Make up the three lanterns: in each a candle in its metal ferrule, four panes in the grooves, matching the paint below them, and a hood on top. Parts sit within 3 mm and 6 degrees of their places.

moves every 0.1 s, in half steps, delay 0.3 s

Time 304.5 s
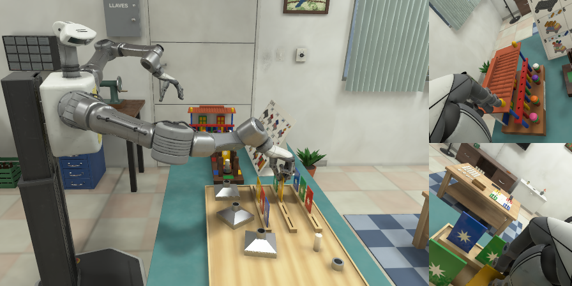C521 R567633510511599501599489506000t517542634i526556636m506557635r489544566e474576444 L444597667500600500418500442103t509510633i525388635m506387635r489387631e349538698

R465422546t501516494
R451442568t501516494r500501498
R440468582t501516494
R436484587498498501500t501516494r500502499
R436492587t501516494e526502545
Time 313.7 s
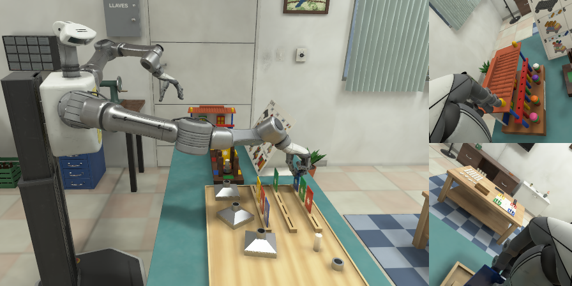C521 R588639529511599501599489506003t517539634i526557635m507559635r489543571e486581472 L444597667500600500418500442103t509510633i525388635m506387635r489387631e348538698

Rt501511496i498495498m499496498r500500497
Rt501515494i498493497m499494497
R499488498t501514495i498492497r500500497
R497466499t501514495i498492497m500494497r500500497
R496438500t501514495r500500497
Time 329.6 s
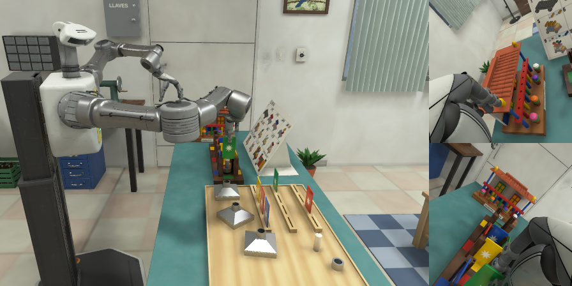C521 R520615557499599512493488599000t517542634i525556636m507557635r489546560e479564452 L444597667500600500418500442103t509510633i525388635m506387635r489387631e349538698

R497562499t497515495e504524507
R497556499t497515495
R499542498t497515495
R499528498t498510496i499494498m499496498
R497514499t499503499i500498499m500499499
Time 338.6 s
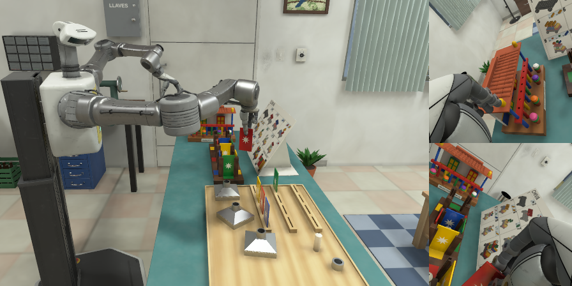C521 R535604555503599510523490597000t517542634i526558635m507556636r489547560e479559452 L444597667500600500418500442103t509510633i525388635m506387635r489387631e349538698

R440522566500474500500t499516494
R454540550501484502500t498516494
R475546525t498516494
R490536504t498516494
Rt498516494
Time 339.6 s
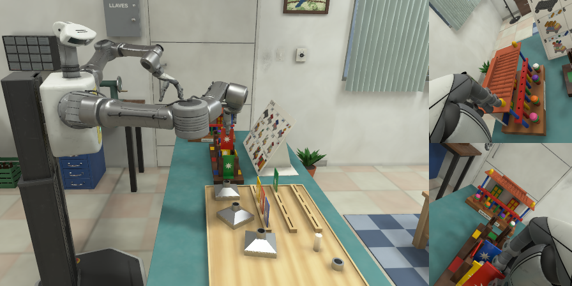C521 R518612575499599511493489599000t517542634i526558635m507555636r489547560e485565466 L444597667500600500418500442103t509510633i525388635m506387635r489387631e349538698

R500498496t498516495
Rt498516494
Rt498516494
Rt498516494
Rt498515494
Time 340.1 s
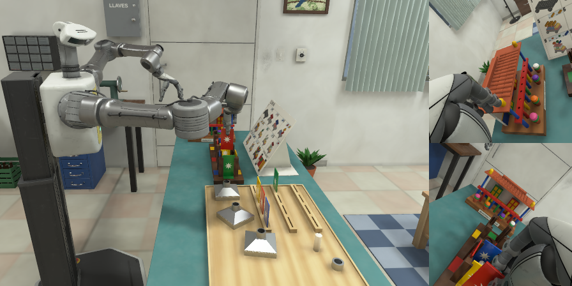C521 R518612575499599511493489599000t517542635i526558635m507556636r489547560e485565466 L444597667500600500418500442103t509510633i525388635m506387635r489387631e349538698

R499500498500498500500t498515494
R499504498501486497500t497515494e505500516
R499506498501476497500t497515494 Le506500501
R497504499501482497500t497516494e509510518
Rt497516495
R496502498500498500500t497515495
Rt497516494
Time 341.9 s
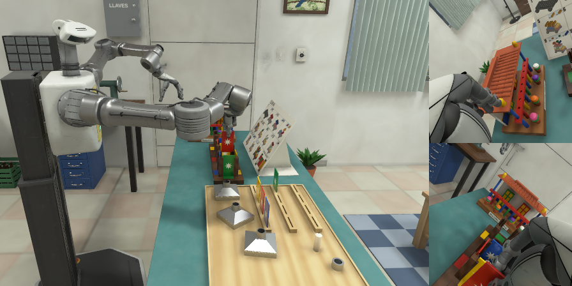C521 R519615575500599510481490598000t517542634i526558635m507556636r489547560e486567468 L444597667500600500418500442103t509510633i525388635m506387635r489387631e349537698

R497520499t496515494
R497542499t496515494
R498556497t496515494
R498560497t496516494
R498562497t496516494
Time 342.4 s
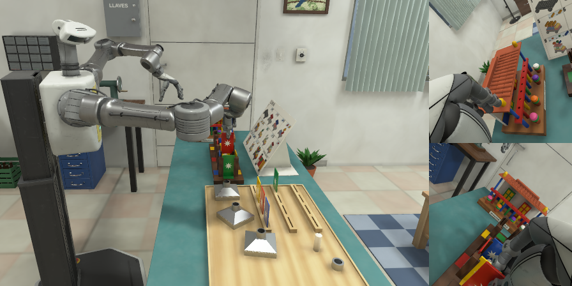C521 R518618575500600510481490598000t517542634i526558635m507556636r489547560e486568468 L444597667500600500418500442103t509510633i525388635m506387635r489387631e349537698

R497556499t496515494e501528509
R497544499t496515494e501520509
R499530498500500500500t497512496i499496498m499494497
R499514498t499504499i500499499m500498499
R498506497t500499500i500501500m500501500
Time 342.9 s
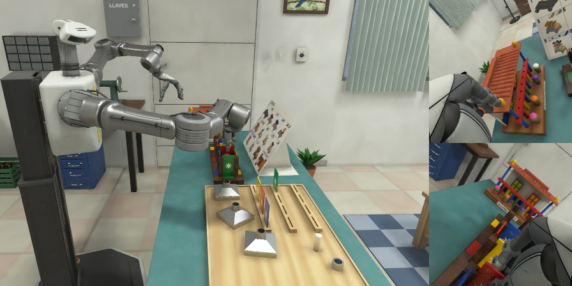C521 R518634575499600510481490598000t517542634i526558635m507555636r489547560e486576469 L444597667500600500418500442103t509510633i525388635m506387635r489387631e349537698

hold
Ri500501500m500501500
Rt500499500i500501500m500501500
Rt500497500i500503500m500503500
Rt499493499i500507500m500508499r500499503
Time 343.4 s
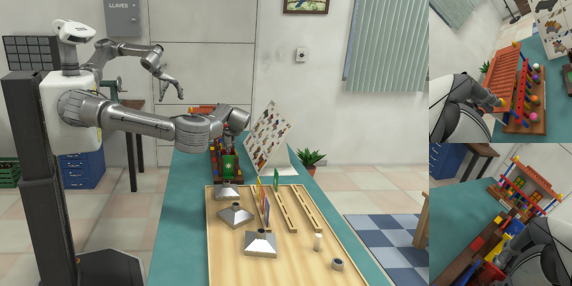C521 R518637575499600510481490598001t517540634i526559635m507557636r489547560e486578469 L444597667500600500418500442103t509510633i525388635m506387635r489387631e349537698

Rt499492500i500508500m500511499r500499506
R497496499t499495500r500499506
Rt500499500m499504500r500499506
Rr500498505
hold
Rr500499502
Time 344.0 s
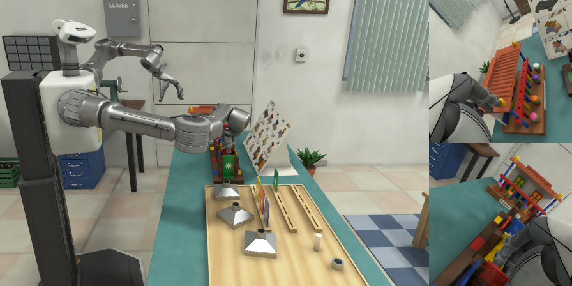C521 R518637575499600510481490598019t516533634i526567635m507568635r489545566e486578469 L444597667500600500418500442103t509510633i525388635m506387635r489387631e349537698

hold
R499482498 Le503510501
R497454499
R490440499500508500500
R479444504500522500500
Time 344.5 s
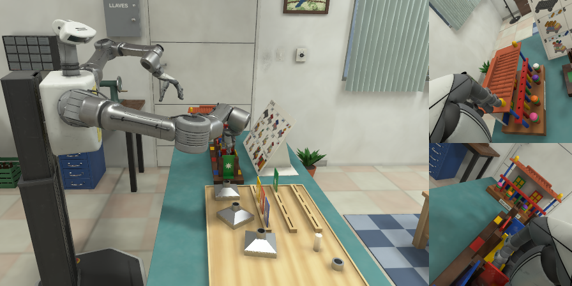C521 R518637575499600510481490598019t516533634i526568635m507569635r489543571e486578469 L444597667500600500418500442103t509510633i525388635m506387635r489387631e349537698

R468464506500532500500
R466478507500538500500
R468492506500540500500
R470498505500540500500
R470500505500540500500
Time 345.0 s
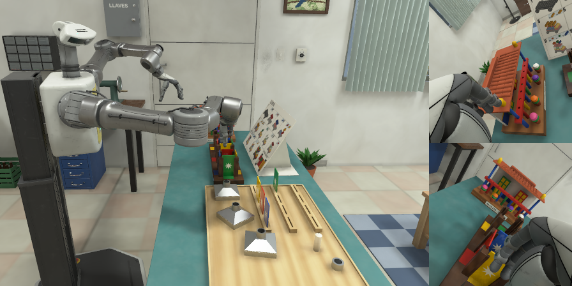C521 R514625576501600509497491600019t516533634i526568635m507569635r489543571e485572465 L444597667500600500418500442103t509510633i525388635m506387635r489387631e349538698

R471500506502540499500
R471498506502540499500
R473498505503540501500
R473498505501540502500
R471502506500540500500
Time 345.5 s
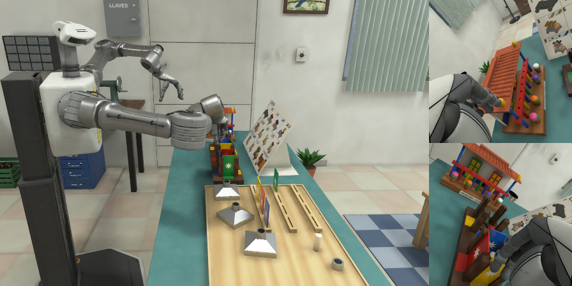C521 R507625578505600508533491594019t516533634i526568635m507569635r489543571e484573462 L444597667500600500418500442103t509510633i525388635m506387635r489387631e349538698

R472500508499540498500
R469500507500540500500e510520539
R469500507500534500500
R471500506500526500500
R479500504498514501500
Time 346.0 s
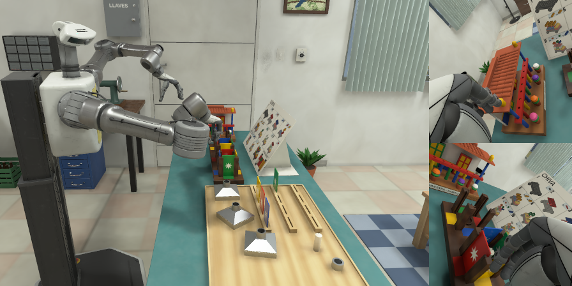C521 R500625580507600507564490576019t516533634i526568635m507569635r489543571e485582467 L444597667500600500418500442103t509510633i525388635m506387635r489387631e349538698

R488500500498506501500
R496498498
hold
hold
B499496505
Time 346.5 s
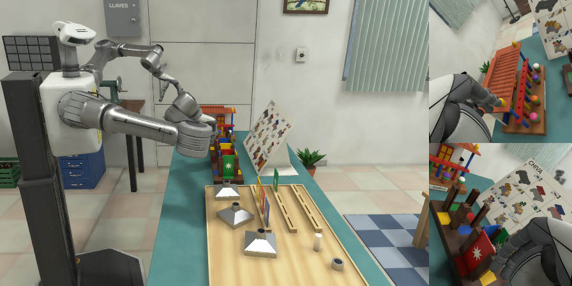C521 R495625582508600505576491564019t516533634i526568635m507569635r489543571e487584474 L444597667500600500418500442103t509510633i525388635m506387635r489387631e349538698

B495485518
B491473533
R498498489502500499500 B490468539
R498496489 B492475530
B496488514
hold
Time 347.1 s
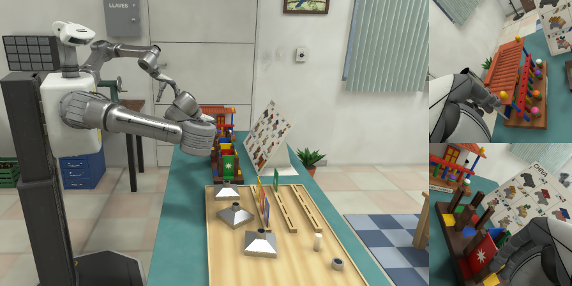C521 R493625584507600505573491568019t516533634i526568635m507569635r489543571e490584475 L438598667500600499421499438103t509510633i525388635m506387635r489387631e342538692

hold
hold
hold
hold
hold
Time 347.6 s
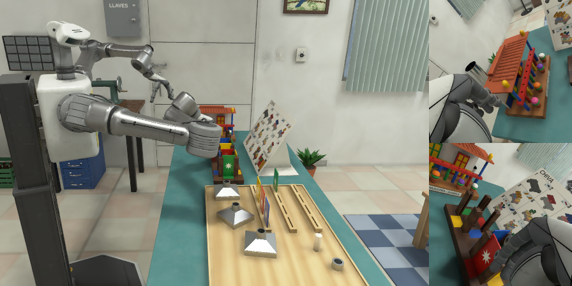C521 R492625584507600506569491572019t516533634i526568635m507569635r489543571e494584476 L432598664500600500425500434103t509510633i525388635m506387635r489387631e334538684

hold
hold
hold
hold
Rt499498501i499504501m500498499
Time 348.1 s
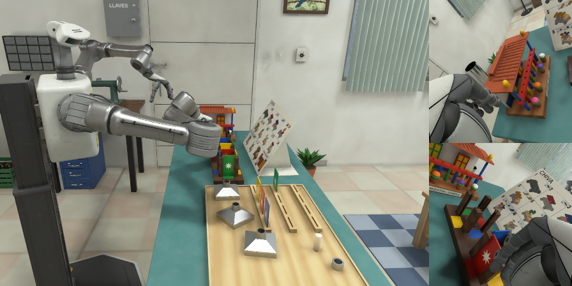C521 R492625583507600506569490572019t516533634i526568635m507569635r489543571e494584476 L432597663500600500425500434103t509510633i525388635m506387635r489387631e334538684

Rt498487503i498516504m499488490
Rt495472502i496530502m499480471
Rt494464498i493535498m500482456
Rt495470497i494527496m501492461
Ri495514497m501499480
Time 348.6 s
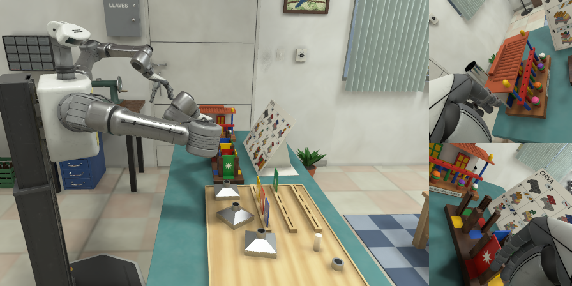C521 R491625583507600506569490572024t515529635i525575637m506564632r489543571e494584476 L432597663500600500425500434103t509510633i525388635m506387635r489387631e334538684

Rm501499493
Rm500500496
Rt500503500i499499500
R506484487t501506501i499496501
R514466473t501509500i499494500
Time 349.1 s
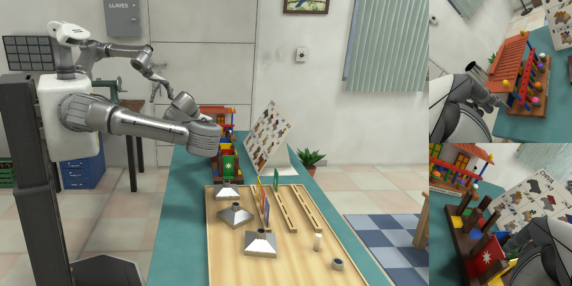C521 R491625583507600506569490572073t509490633i517611635m507546584r489543571e494584476 L432597663500600500425500434103t509510633i525388635m506387635r489387631e334538684

R529468444500504500500t502510500i500493499
R545486418497508499500t502510500i500495499
R556500401496512498500t501510500i500496498
R560506399496514498500t502510500i500495499e472476406
R558508400496514498500t502511500i500492500
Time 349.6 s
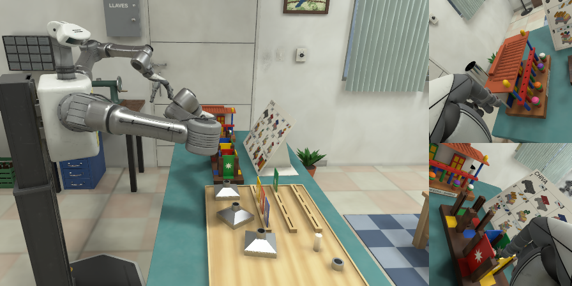C521 R495620578508600506570490571058t510500634i516602637m506547581r489543571e493580469 L432598663500600500425500434103t509510633i525388635m506387635r489387631e334538684

R556508401496514498500t502511500i500491500
R558508400496514498500t502510500i500490500
R558508400493514497500t501509500i500489500
R558508400493516497500t501507500i500489500e464470438
R558508400494516499500t501506500i500489500
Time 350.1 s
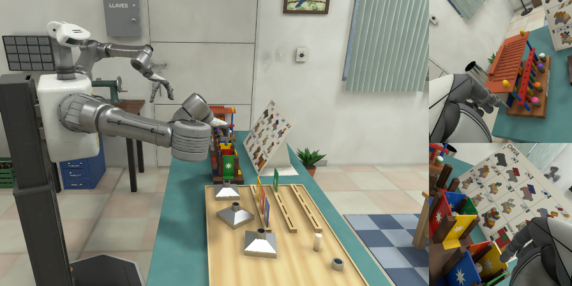C521 R510622552510600502577491563037t513516634i516591635m506547581r489543571e485575445 L432597663500600500425500434103t509510633i525388635m506387635r489387631e334538684

R556508401494516499500t501506501i500489500
R558508400494516499500t501508501i500489500
R556508401493516497500t501508500i500495500
R557508403495518496500t500504500i500495500
R557508403496518498500t500501499i500498499
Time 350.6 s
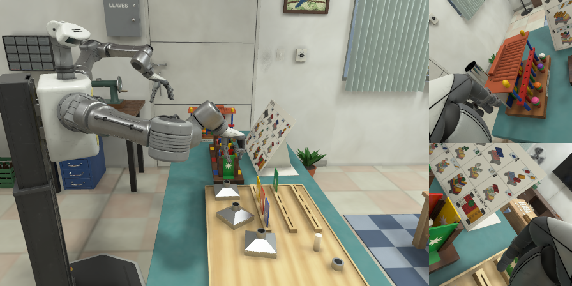C521 R525624526511599496585493552017t515527634i516574636m506547580r489543571e474567428 L432597663500600500425500434103t509510633i525388635m506387635r489387631e334538684

R559508402494516499500t500505498i501493498m500500499r500500499
R559506402493516497500t500502500i500499500m500501500r500500501e481480484
R556506401493516497500t500504499i500496499m500500499r500500499
R556506401494516499500t500508498i501492498m500500497r500500497
R556508401494516499500t501513496i502486496
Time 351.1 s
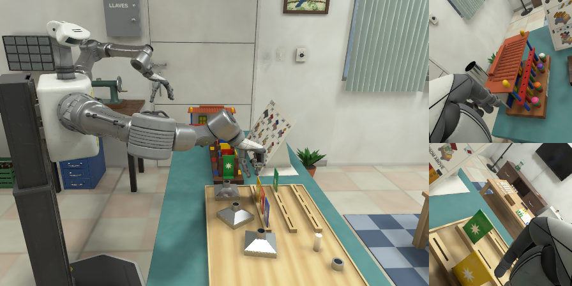C521 R540627499511599490592494539005t516535634i517565635m506547580r489543571e465562419 L432597663500600500425500434103t509510633i525388635m506387635r489387631e334538684

R557508403494516499500t499496502i499506502m500500499r500500499
R557508403494516499500i499509503m500500502r500500503
R557506403493516500500t499493502i499508502
R557506403493516500500m500500502
R557508403494514499500
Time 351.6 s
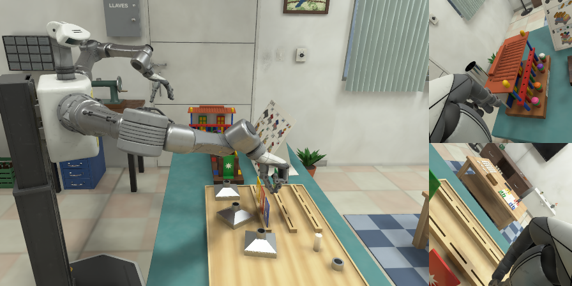C521 R555629473509598483596495526000t517542632i518557633m507547577r489543568e462559416 L432597663500600500425500434103t509510633i525388635m506387635r489387631e334538684

R557508403494514499500e518516514
R557508403494512499500e521516518
R557508403494512499500e526522524
R554524410494510499500
R548542418496506498500
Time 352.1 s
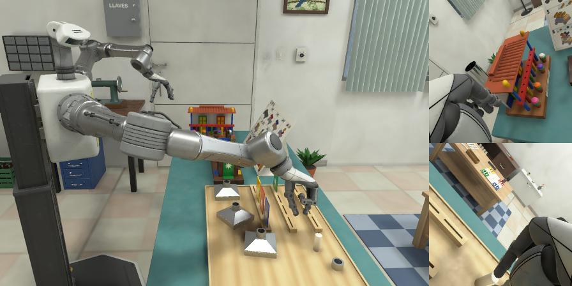C521 R571632447506597478599497513004t516536634i517565635m507547580r489543571e464562418 L432597663500600500425500434103t509510633i525388635m506387635r489387631e334538684

R534554441
R518554468
R504536491
R498514501
hold
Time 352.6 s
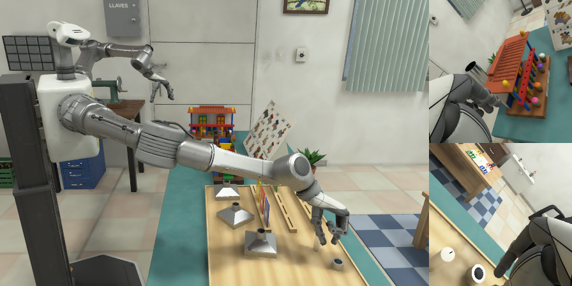C521 R584640424504597475600497506004t516536634i517565635m507547580r489543571e470570424 L432597663500600500425500434103t509510633i525388635m506387635r489387631e334538684

hold
hold
hold
hold
R498496504
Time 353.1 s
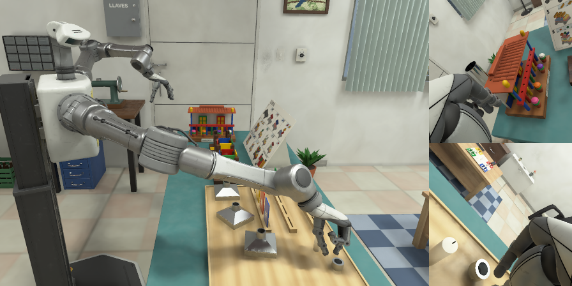C521 R585645423505597475600497506004t516536634i517565635m507547580r489543571e471574425 L432597663500600500425500434103t509510633i525388635m506387635r489387631e334538684

hold
R497496502
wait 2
R508514502
R518530506
R516542507500502500500
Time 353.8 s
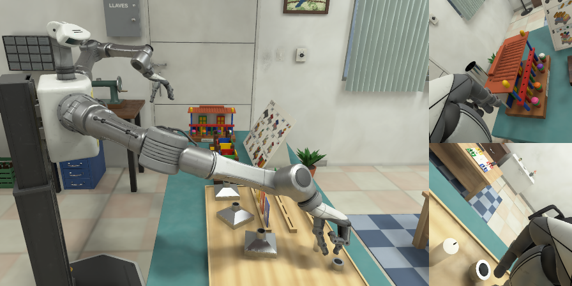C521 R585645423505597475600496506004t516536634i517565635m507547580r489543571e471574425 L432597663500600500425500434103t509510633i525388635m506387635r489387631e334538684

R508542502
R500534500
R498520501t501502500i500499500
R498508501t501505500i500495500
Rt501505500
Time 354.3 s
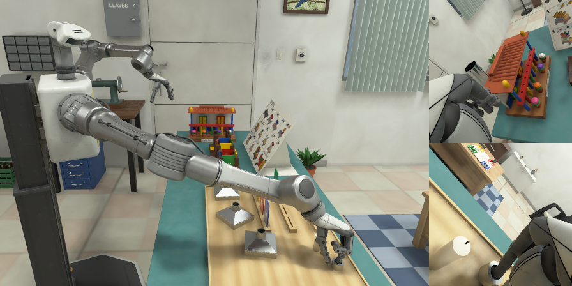C521 R588654424504597475600497505004t516536634i517565635m507547580r489543571e475580430 L432597663500600500425500434103t509510633i525388635m506387635r489387631e334538684

R500498500t501505500i501495500
R501498502t501504500i501495500
Rt500501500i500499500
Rt501511496i501491496m500500499r500500499
Rt502521491i503481491m500500496r500500497
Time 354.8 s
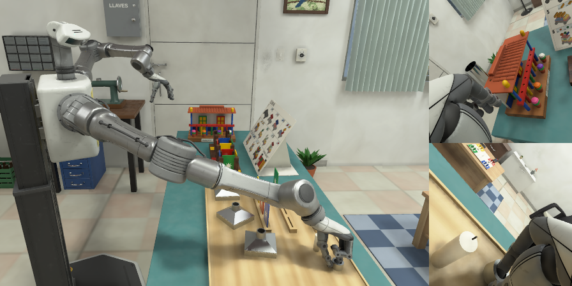C521 R589656424505597475600497505000t517541635i518560636m507547580r489543571e476583431 L432597663500600500425500434103t509510633i525388635m506387635r489387631e334538684

Rt503528487i505474487
R497494499t503526488m500500497r500500497
R496472500t503526488m500500497r500500497
R496448505t503525488i505474487m500500497r500500497
R489422524t503525489m500500497r500500497e492448484
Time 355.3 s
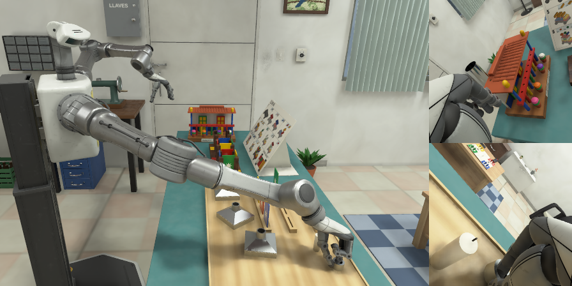C521 R589656424505597475600497505000t517543634i518558635m507547577r489543568e476583432 L432597663500600500425500434103t509510633i525388635m506387635r489387631e334538684

R479414546t503525489m500500497r500501497e487442480
R469426571500498500500t503525489m500500497r500501497
R461450593500496500500t503525488m500500497r500501497
R459470604500494500500t503525488m500500497
R458480606t503525488m500501497r500501498
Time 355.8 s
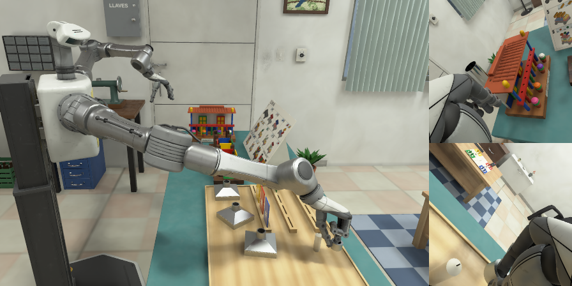C521 R586641430505597474600496505000t517544634i518558635m507547572r489544564e474573427 L432597663500600500425500434103t509510633i525388635m506387635r489387631e334538684

R456486607501496502500t503525489r500502499
R458486606501494502500t503525489
R458484606501494502500t503525489
R456486607501494502500t503525489e519500523 Le503500501
R457486609501494502500t503525489e524504530
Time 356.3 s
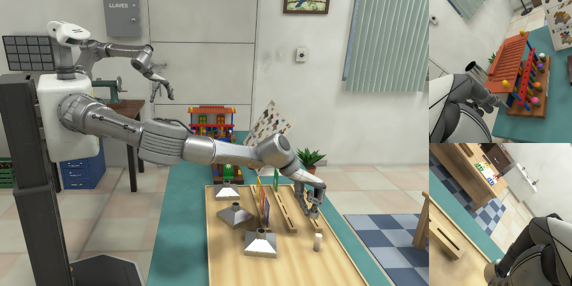C521 R577635457506596474599496509000t517544633i518558635m507548568r489546560e471568424 L432597663500600500425500434103t509510633i525388635m506387635r489387631e334538684

R458486606500494500500t503525489e525506532
R458486606500494500500t503525488
R457486605500494500500t503525488
R458486606501494502500t503525489
R459486604501494502500t503525489
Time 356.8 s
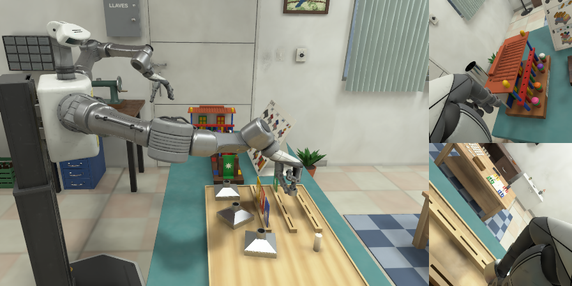C521 R567632482507596475599496514000t517543634i518558635m507548568r489547560e475569429 L432597663500600500425500434103t509510633i525388635m506387635r489387631e334538684

R457486605500494500500t503525489e536514558
R457486605500494500500t503525489e536510562
R460486605500494500500t503525489e536508569
R459484604501494502500t503525489e534516573
R459484604501494502500t503525489e532514577
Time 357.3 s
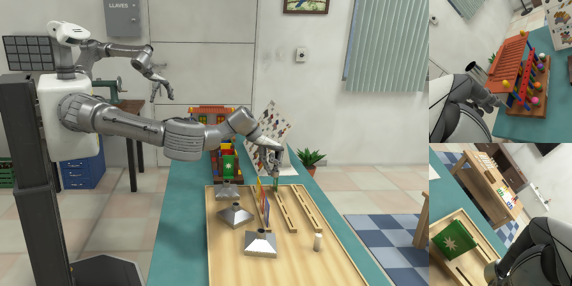C521 R556628513509596475598496520000t517543633i518558635m507548568r489547560e483572440 L432597663500600500425500434103t509510633i525388635m506387635r489387631e334537684

R456490603500494500500t503525489e529516581
R459486604500494500500t503525489e527510585
R459484604500494500500t503525489e523504587
R459484604500494500500t503525489
R459486604500494500500t503525489
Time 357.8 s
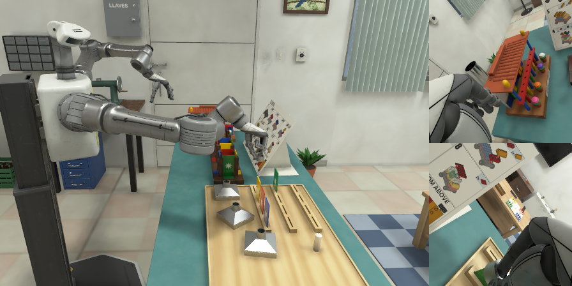C521 R546625541510596476597496525000t517543633i518558635m507548568r489547560e491575458 L432597663500600500425500434103t509510633i525388635m506387635r489387631e334537684

R459486604500494500500t503525489
R459486604502494499500t503525489
R459486604502494499500t503525489e501498596
R457486602500494500500t503525489e496496599
R457486602500494500500t503525489e491496602
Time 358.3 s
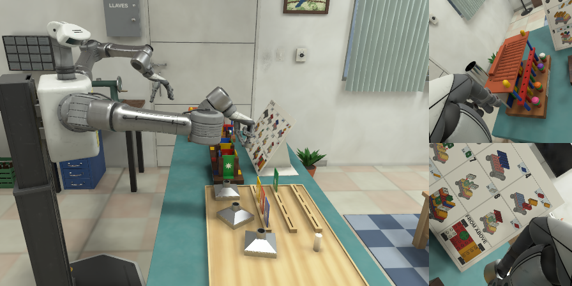C521 R536622569511596476595497530000t517543633i518558635m507548568r489547560e496576481 L432597663500600500425500434103t509510633i525388635m506387635r489387631e334538684

R459486601t503525489e485494601
R460486603502496499500t503525489e480490600
R459484604502494499500t503525489
R457484602502494499500t503525489
R459486601502494499500t503525489
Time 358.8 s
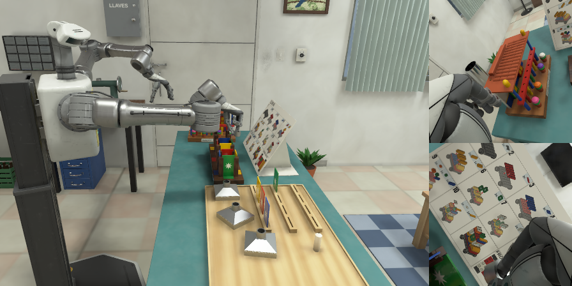C521 R526619596512596476594497534000t517543633i518558635m507548568r489547560e495575507 L432598663500600500425500434103t509510633i525388635m506387635r489387631e334538684

R459492601t503525489
R458502599502496499500t503525489e446498599
R463528589t503525489e444508592
R470556573t503525489e445528574
R482582542t503525489e460544549
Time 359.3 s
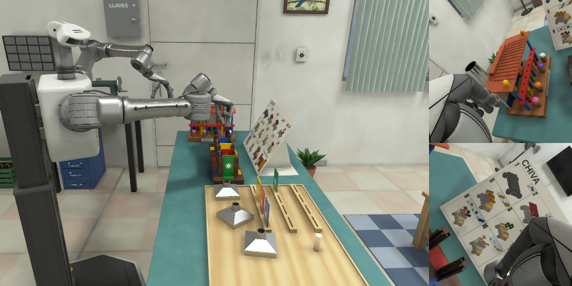C521 R516616624513596477593497538000t517543633i518558635m507548568r489547560e486573533 L432597663500600500425500434103t509510633i525388635m506387635r489387631e334538684

R493598516t503525489
R502586499t503525489
R501564494t503525489
R499532494t503525489
R497510495t503525489
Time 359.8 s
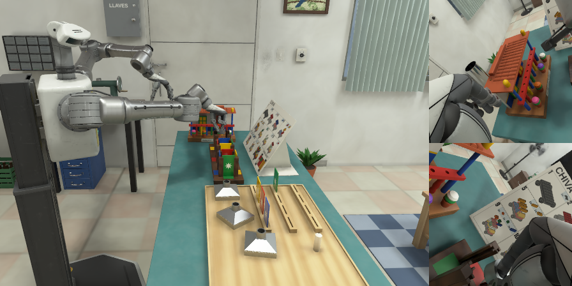C521 R511635638513596477592497538000t517543634i518558635m507548568r489547560e475580550 L432597663500600500425500434103t509510633i525388635m506387635r489387631e334538684

Rt503525489
Rt503525489
Rt503525489
Rt503525489
R500498496t503525489
R500498493t503525489
Rt503525489
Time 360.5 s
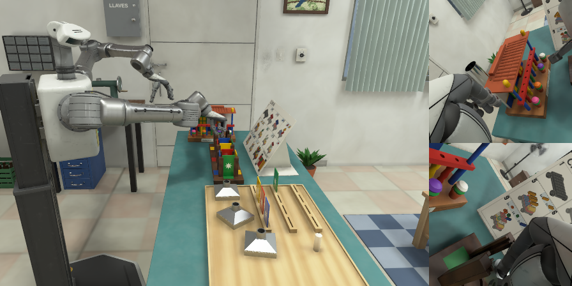C521 R511641638513596477592496539000t517543634i518558635m507548568r489547560e474586549 L432597663500600500425500434103t509510633i525388635m506387635r489387631e334538684

R501496494t503525489
Rt503525489
Rt503525489
R498502497t503525489
R499516494t503525489
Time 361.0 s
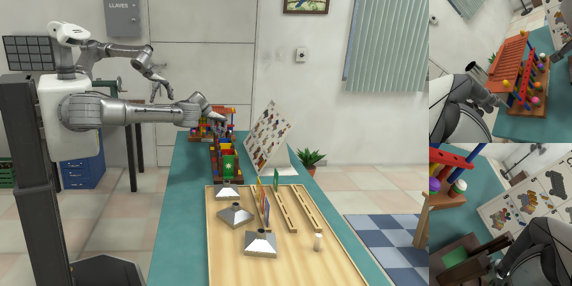C521 R511641637513596477592496539000t517543634i518558635m507548568r489547560e474586549 L432597663500600500425500434103t509510633i525388635m506387635r489387631e334538684

R499530491t503525489
R499538494t503525489
R498540497t503525489
R498530497t503525489
R500520496t503525489
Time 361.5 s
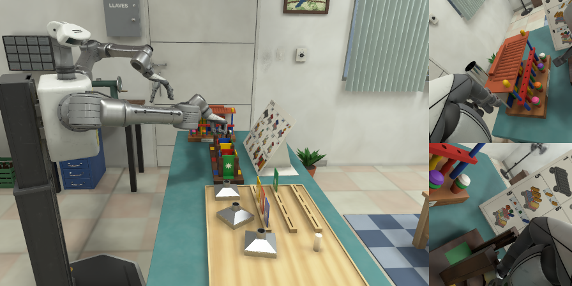C521 R511645637513596477592496539000t517543634i518558635m507548568r489547560e474588548 L432597663500600500425500434103t509510633i525388635m506387635r489387631e334538684

R500514496t503525489e494502506
R498512497t503525489
Rt503526488
Rt503525488
Rt503525488
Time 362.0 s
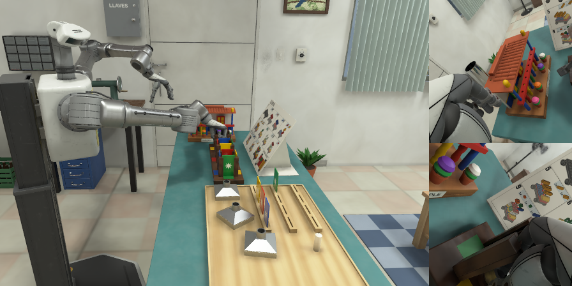C521 R511652637514596477592496539000t517543634i518557635m507548568r489547560e473592549 L431597663500600500425500434103t509510633i525388635m506387635r489387631e334538684

Rt503525489
Rt502518493i503482492
Rt501505498i501495498
Rt500499500i500501500
hold
Ri500501500
Rt500500499
Rt500497500i500503500
